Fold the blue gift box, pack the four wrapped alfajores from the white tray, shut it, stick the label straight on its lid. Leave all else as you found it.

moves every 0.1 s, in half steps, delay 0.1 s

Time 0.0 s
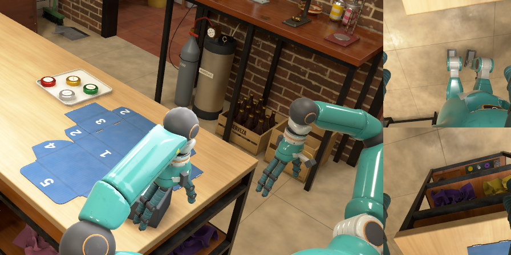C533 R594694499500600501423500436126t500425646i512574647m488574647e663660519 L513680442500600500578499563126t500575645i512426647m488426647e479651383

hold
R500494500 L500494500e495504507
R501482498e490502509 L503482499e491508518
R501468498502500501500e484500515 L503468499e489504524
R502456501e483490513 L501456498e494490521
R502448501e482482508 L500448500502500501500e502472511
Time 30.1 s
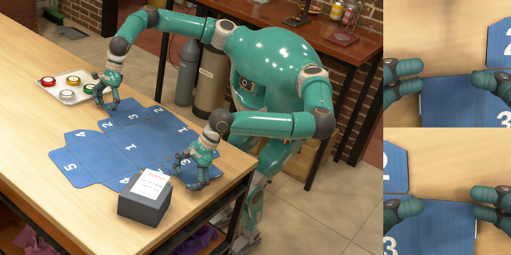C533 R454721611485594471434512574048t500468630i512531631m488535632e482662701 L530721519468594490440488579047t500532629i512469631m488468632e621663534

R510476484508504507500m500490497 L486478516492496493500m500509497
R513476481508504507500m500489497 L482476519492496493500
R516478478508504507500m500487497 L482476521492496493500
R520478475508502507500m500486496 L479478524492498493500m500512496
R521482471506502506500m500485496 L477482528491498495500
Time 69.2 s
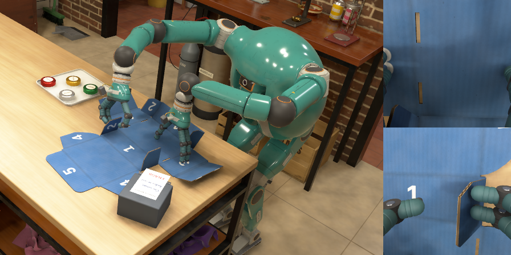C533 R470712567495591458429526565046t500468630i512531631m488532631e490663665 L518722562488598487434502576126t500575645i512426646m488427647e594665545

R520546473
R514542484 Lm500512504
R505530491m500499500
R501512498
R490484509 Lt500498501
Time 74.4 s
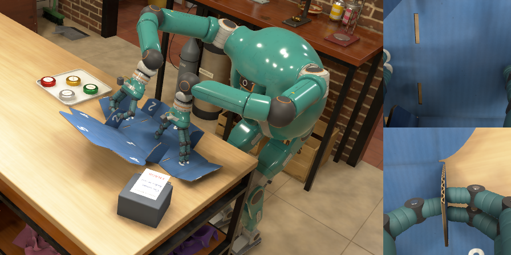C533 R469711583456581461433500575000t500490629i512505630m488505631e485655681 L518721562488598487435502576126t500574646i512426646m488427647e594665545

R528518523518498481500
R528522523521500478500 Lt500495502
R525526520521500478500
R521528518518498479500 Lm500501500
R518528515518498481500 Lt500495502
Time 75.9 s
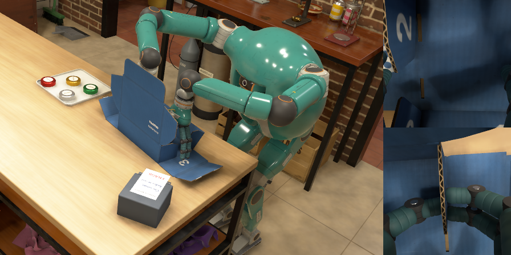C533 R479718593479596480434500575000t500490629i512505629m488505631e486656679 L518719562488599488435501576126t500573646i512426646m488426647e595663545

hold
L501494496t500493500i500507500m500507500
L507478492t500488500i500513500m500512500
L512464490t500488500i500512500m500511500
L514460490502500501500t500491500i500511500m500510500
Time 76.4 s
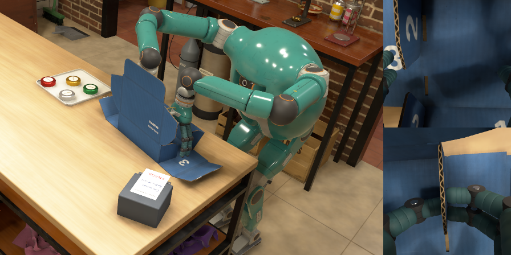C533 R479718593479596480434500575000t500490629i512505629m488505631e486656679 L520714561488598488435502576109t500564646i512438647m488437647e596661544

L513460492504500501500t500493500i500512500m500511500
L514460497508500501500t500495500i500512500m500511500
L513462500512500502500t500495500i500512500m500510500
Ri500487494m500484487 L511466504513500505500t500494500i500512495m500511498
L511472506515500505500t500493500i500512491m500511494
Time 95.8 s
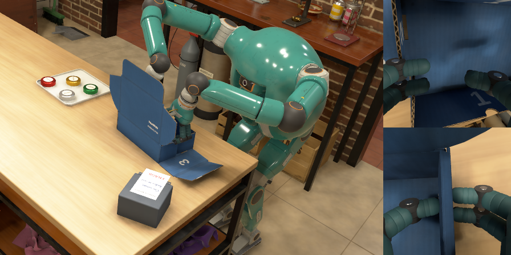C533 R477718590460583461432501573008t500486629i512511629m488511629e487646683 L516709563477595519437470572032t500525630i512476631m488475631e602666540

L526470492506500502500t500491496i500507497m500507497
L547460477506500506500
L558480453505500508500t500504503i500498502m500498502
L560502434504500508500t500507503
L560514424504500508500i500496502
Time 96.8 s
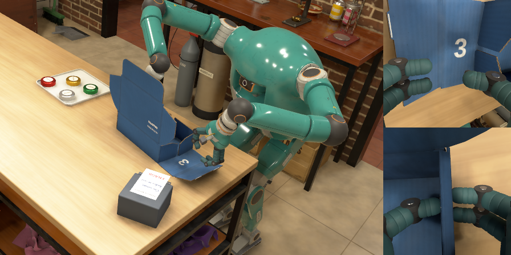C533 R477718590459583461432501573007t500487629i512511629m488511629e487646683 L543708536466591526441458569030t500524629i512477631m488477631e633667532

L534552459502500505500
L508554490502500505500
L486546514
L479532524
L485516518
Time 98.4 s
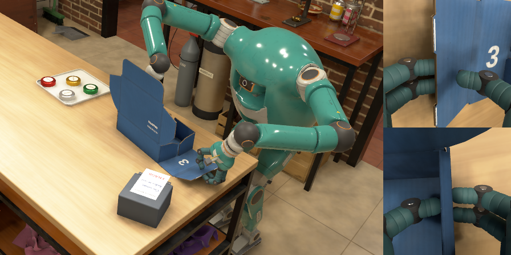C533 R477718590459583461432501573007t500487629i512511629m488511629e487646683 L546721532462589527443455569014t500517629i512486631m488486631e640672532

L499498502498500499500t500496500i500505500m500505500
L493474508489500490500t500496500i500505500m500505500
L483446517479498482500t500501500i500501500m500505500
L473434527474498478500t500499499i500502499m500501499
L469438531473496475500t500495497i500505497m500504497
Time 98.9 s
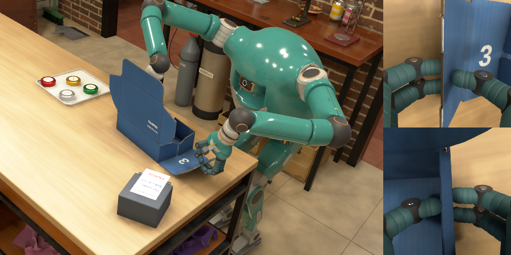C533 R476718590459583462432501573007t500487629i512511629m488511629e487646683 L544714534470594517439467572005t500514630i512491631m488493631e635668532

L466446536473496475500t500490494i500508495m500507495
L462450541473496475500t500489493i500509494m500508494
L458460544473496475500t500490494i500509495m500509495
L458468546473496475500t500491495
R505504498502498501500 L455476548475496476500i500509496e404460548
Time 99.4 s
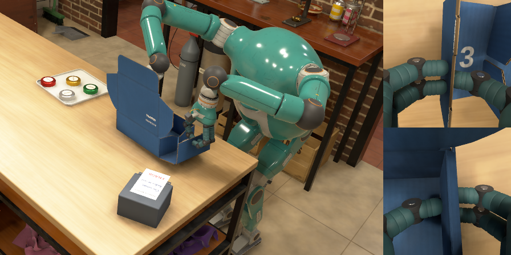C533 R476718590459583462433501574006t500488628i512512629m488511629e487646683 L534700545495599490432504573000t500510629i512493630m488492630e608657539

R506504496 L453482549475498476500t500490493m500511494e407450558
L452490551474498478500t500488491e410448567
L453498553474496478500e410454578
L452506551474496478500e410462589
L458512544476496479500e418474592
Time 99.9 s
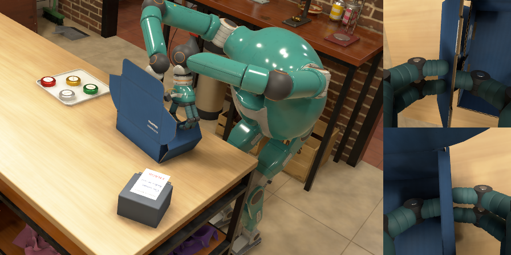C533 R476718590459583462432500574004t500490628i512511629m488511629e487646683 L523697557518592466435537566000t500510629i512494630m488492630e584645558

L473512528486498486500e448490562
L490510511
hold
hold
hold
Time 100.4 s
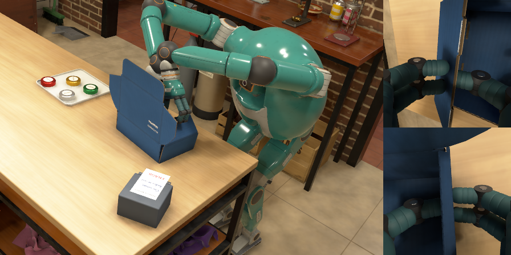C533 R476718590459583462432500573004t500490628i512511629m488511629e487646683 L520697560524588459437546562001t500511629i512494630m488492630e577643566

L520498475513500511500t500490493i500507496m500510496e541480462
L541488451524502521500t500496498i500503499m500504499e587468425
L558494434530504528500t500501500i500499500m500499500e613482405
L561506433531504526500t500503501i500498500m500497500e617502411
L557518436531504526500t500504500i500496500m500496500e616522421
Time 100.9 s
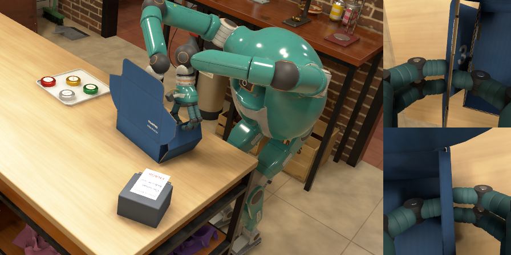C533 R476718590459583462432500574004t500490628i512511629m488511629e487646683 L530696549507597476433523570002t500511629i512493630m488492630e598639549

L553520442529504525500t500505500i500496500m500495500e611532434
L540494453521504529500t500511501i500487500m500489500
L526464465512504532500t500513501i500484500m500485500
L515466465506504532500
L509482457501506532500
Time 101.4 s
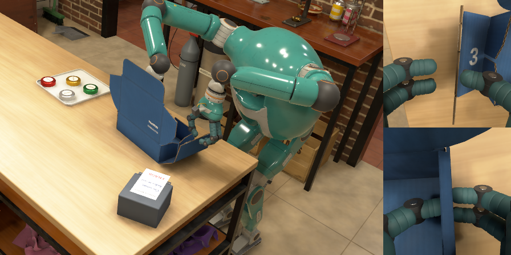C533 R476718590459583462432500573004t500490628i512511629m488511629e487646683 L539693537480598492434492575031t500525630i512477630m488477630e624643537

L505494451497506533500
L502498452495504532500
L502500471497502520500t500500499i500499500
L502500490
hold
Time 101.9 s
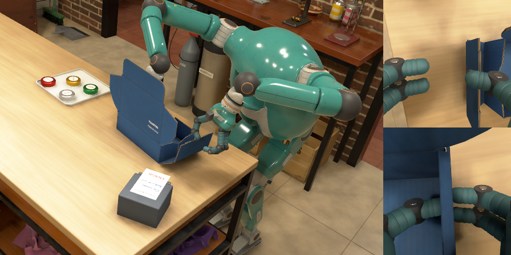C533 R476718590459583462432500573004t500490628i512511629m488511629e487646683 L539692528459591490439481577036t500527629i512474630m488474630e636646535

hold
L498508495499502508500
L498514489498504516500
Rt500514488m500489496 L499518485500506519500
L497520486501506520500
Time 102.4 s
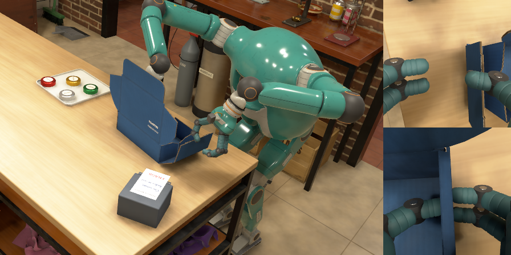C533 R476718590459583462432500573004t500490628i512511629m488511629e487646683 L539694526452587490442477578036t500527629i512474630m488474630e639648535

L493532491504510525500
L489546496505514527500
L490554498512514526500
L490550505518516521500
L479536518518516519500e499526496
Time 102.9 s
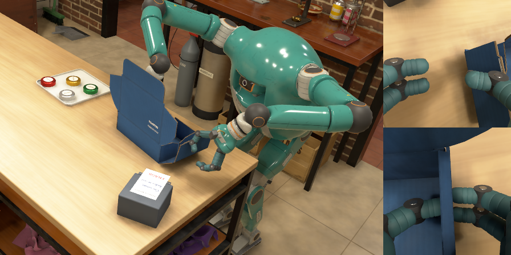C533 R476718590459583462432500573004t500490628i512511629m488511629e487646683 L536704525434575502458461582036t500527629i512474630m488474630e647654534

L465524532519514518500e485524495
L464518536521516518500e479534493
L465514532520518520500e479542494
L468502529519516518500
L467488533516512514500
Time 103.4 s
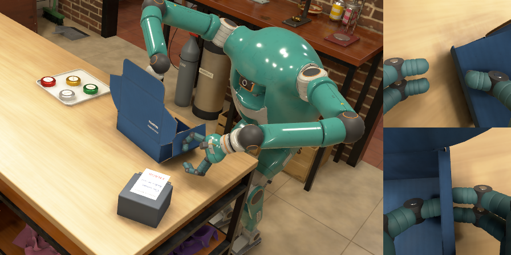C533 R476718590459583462432500573004t500490628i512511629m488511629e487646683 L527709534424559528481439577036t500527629i512474630m488474630e643665532

L466484536509508510500
L465486538t500501501
L465492538
L463498538
L466504536
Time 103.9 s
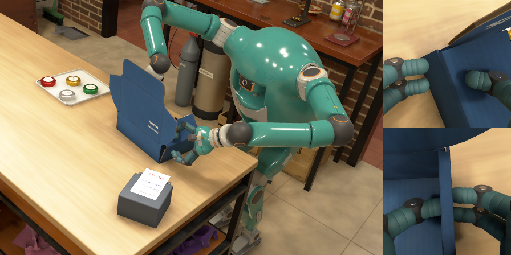C533 R476718590459583462432500573004t500490628i512511629m488511629e487646682 L517706544422554533486435575036t500527629i512474630m488474630e635667532

L471508532
L482510521
L490510509
hold
hold
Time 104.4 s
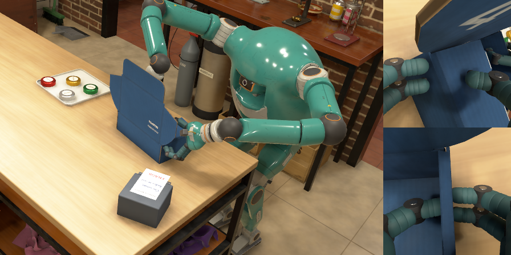C533 R476718590459583462432500573004t500490628i512511629m488511629e487646682 L513707549422554533486435575036t500527629i512474630m488474630e631667532

hold
L499512504489492490500i500505500m500505500
L500520506480484480500
L502522507477480477500i500502500m500500501e472424513
L502526507477480477500t500495499m500501500e462432516
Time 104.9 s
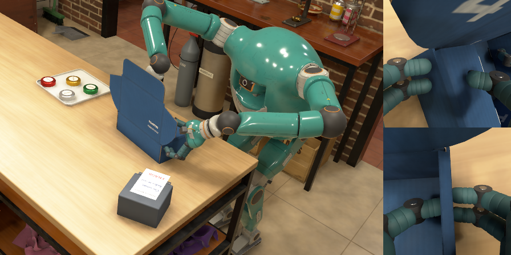C533 R476718590459583462432500573004t500490628i512511629m488511629e487646683 L513710549426565519472446579034t500528630i512477630m488477630e628657533

L502526505477480477500
L504522501474480478500i500501499m500502499
L504522499473480480500t500496499i500502499m500503499
L504518499473480482500t500496499i500503499
L505516498473478482500t500496499i500503499m500502499
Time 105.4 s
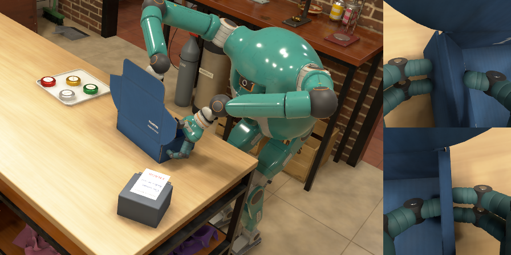C533 R476718590459583462432500573004t500490628i512511629m488511629e487646683 L514716550439579490450472582028t500524629i512478630m488479630e617647538

L505512498475478480500t500496499i500503500m500503500
L503510499477480481500t500495499i500503500m500503500e446482525
L503508497479482482500i500504499m500503499e450480527
L506506496484486486500t500494498i500504499m500504499
L506504496490492492500t500493498i500504499m500504499
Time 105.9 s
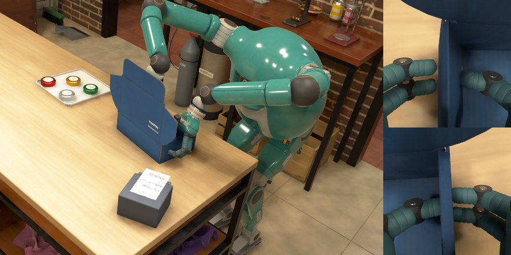C533 R477718590459583462432500573004t500490628i512511629m488511629e487646682 L516718549456582465434497575021t500521628i512483629m488483629e605643544

Li500504499m500504499
Lt500492497i500504499m500504499
R500500500 L500500500500500500500t500491497i500504499m500504499
Lt500491496i500504499m500504499
Lt500490496i500505499m500505499
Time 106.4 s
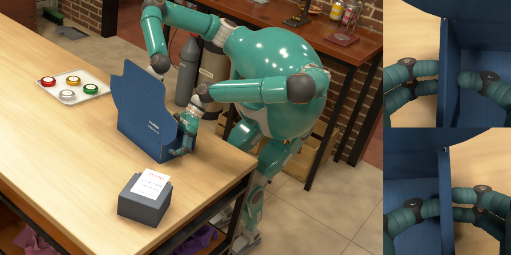C533 R477718590459583462432500573004t500490628i512511629m488511629e487646682 L516718549457582462433499574016t500518629i512485629m488485629e604643544

Lt500490495i500507498m500507498
Lt500489495i500508497m500508497
Lt500488494i500508497m500508497
Li500508496m500509496
Lt500487493i500509496
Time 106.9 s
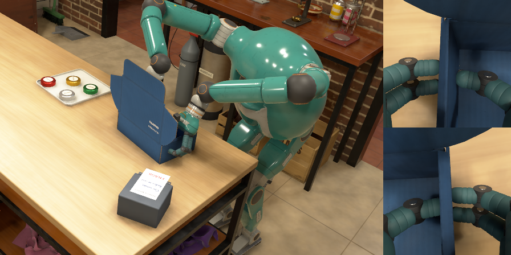C533 R477718590459583462432500573004t500490628i512511629m488511629e487646682 L516718549457582462433499574013t500517629i512486629m488486629e604643544

L501502496501498498500t500487492i500510496m500510496
R499502502 L504504495t500487492
L504506495499498497500
Lt500485491i500509496m500509496
Lt500484490i500510496m500510496
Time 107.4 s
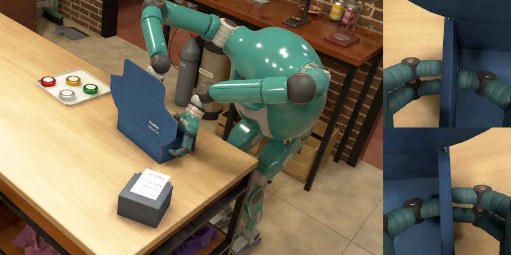C533 R477718590459583462432500573004t500490628i512510629m488510629e487646682 L516718549459583462432500573010t500516629i512489629m488489629e604643544

Lt500484490
Lt500484489m500510495
Lt500483489i500510495m500510495
Rt500512491i500490495m500491496 Lt500485490i500509495m500509495
R498502499492496499500t500505496i500496498m500496498 L501504498504504508500t500494496i500504498m500504498
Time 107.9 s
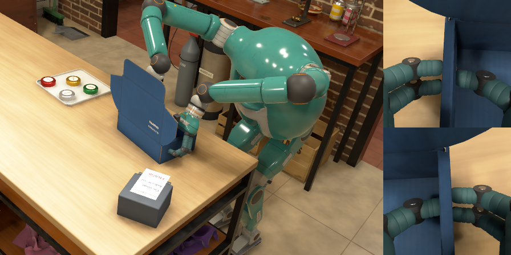C533 R477718590459583462432500573004t500490628i512510629m488510629e487646682 L516718549459583462432500573009t500515630i512489629m488489629e604643544

R499502497482488498500t500499500i500501500m500501500 L499504496507512517500t500501500i500499500m500499500
R496502499474484495500t500498500i500502500m500502500 L498504493507516522500t500502500i500498500m500498500
R495504502475484493500t500498499i500503500m500503500 L500504494506516524500
R492502504477486494500t500499499i500503500m500503500 L502502494506516524500
R495500502478486496500t500500499i500501500m500501500 L504502495505516521500
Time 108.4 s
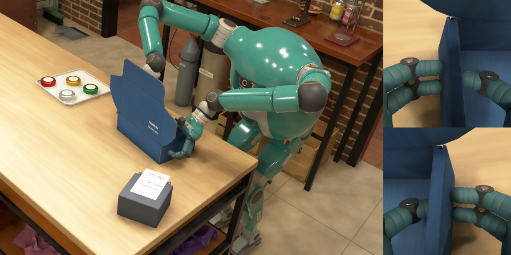C533 R476718589468575442424516563011t500485629i512513629m488513629e484650694 L516718548440575473444484581015t500519631i512488629m488487629e615647538

R496500501480486497500 L501502496506514519500
R496502501484486498500 L501502498505514517500
R496508501491494501500 L501510496500508511500t500497498
R496518501499502504500t500503498 L501520496497500503500
R496522501503506503500 L499524496497494497500t500496498e484504503
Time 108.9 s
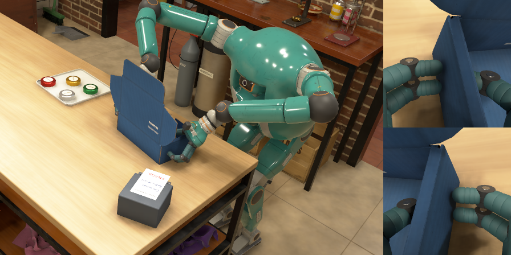C533 R476719589473568432419523554013t500484629i512513629m488513629e483655699 L516719547430568479453477585015t500520630i512487629m488487629e620652536

R494522500505506504500t500504498 L499522496496492494500t500496498
R493522502507508505500 L499522496494492494500t500496498
R493526502506508506500 L499524496494494494500
L500524494t500496499
R493522502
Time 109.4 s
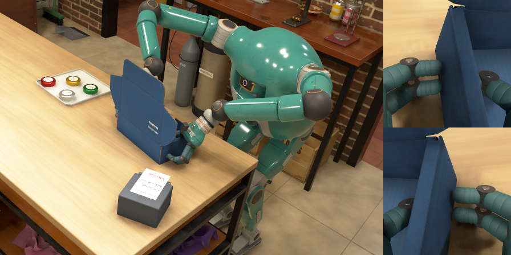C533 R476721589468570436421518559011t500485628i512513629m488513629e483655696 L515721548434570474447482583014t500518629i512487629m488487629e616651537

L500520494497498501500
hold
hold
R493516502501502504500t500501501i500500502m500499502 L500518494496500501500i500498502m500498502
R494516500502502505500t500499502i500497502m500497502 L500516494494500500500t500492497i500503499m500504499
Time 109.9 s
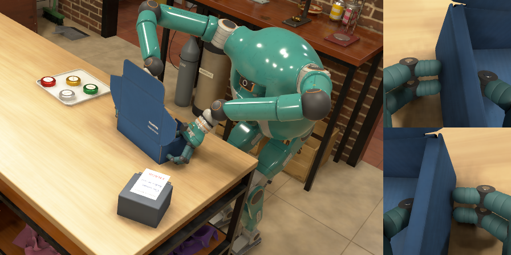C533 R476721589469570436422519559011t500485628i512513629m488513629e483655696 L515722548435571473447482583013t500517629i512487629m488487629e615651537

R494516500m500496501 Lt500486493i500509496m500509496
Ri500495500m500495500 Lt500483489i500513493m500513493
R492518499i500495500m500495500 L498518493497500501500t500485490
R492520497500502506500i500495500m500498500 L498520493t500486491i500514493m500514493
R493524495t500504498i500498499m500498499e500506487 L498522495497502501500
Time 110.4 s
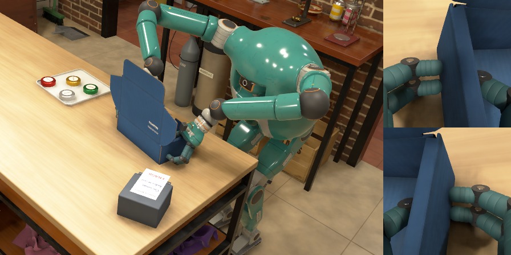C533 R476721589467571437422517560008t500483630i512509631m488509631e483655695 L515722547436571471445485582006t500511628i512488629m488488629e614651538

R493526495501500504500t500512493i500493495m500493495e500508489 L496526494
R493530495501500504500t500517489i500488491m500488491 L496528494
R491532495501500504500t500518488i500486491m500486491 L494530494497502501500
Rt500518488i500485491m500485491
hold
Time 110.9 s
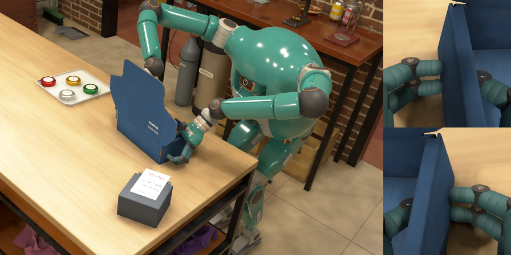C533 R476721589467571438422516560006t500486629i512509630m488509630e483654694 L515722547437571469445487582006t500511628i512488629m488489629e613651538

hold
R492532493 L495532492
R492534493 L495534492
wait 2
Rt500509495i500492496m500492496 Lt500493496i500507497m500507497
Rt500500501i500499500m500499500 L492534493t500500501i500501500m500501500
Rt500498500i500501500m500501500 Lt500501500i500499500m500499500
Rt500497500i500503500m500503500 Lt500501500i500499500m500499500
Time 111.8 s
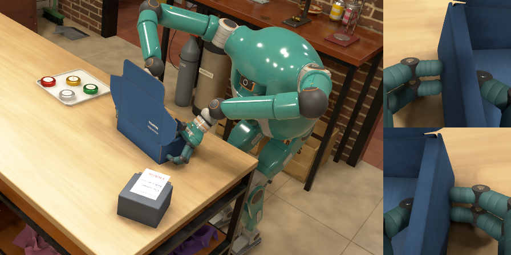C533 R476721589467571438422516560007t500485630i512510630m488509630e483654694 L515722547437572469445487582007t500512628i512488629m488488629e613651538

Ri500502500m500502500
R489532496500500506500 Li500501500
Rt500501500
hold
R490528498 L499526491
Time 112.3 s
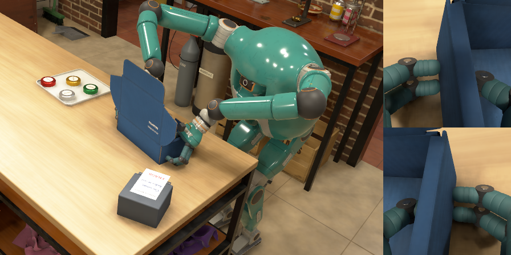C533 R476723588466572440422514561012t500484629i512513631m488512630e483654692 L514723547438572469444487582010t500513628i512486629m488486629e612651538

Li500502500
Lm500502501
hold
Rm500500502
R490528498i500499500 L496528492i500502499
R491532495 L495534492t500500499
R492534493 L492536493i500503499
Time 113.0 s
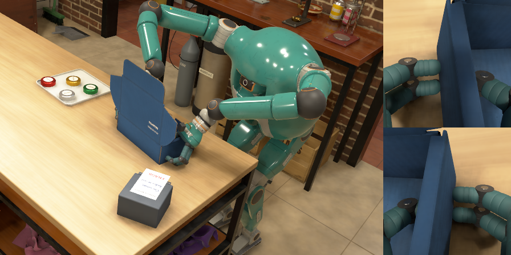C533 R476723588465572440422513561011t500484629i512513631m488512629e483655692 L515723547438572469444487582010t500513628i512486629m488486629e612651538

Ri500498500m500500503 Lm500502501
hold
Rm500500504
Ri500498499
R492534493495498502500 L492534493500504506500t500499500
R490532492492498505500 L491532490497504509500
R489530490489496507500i500498499m500500505 L489532490494506511500
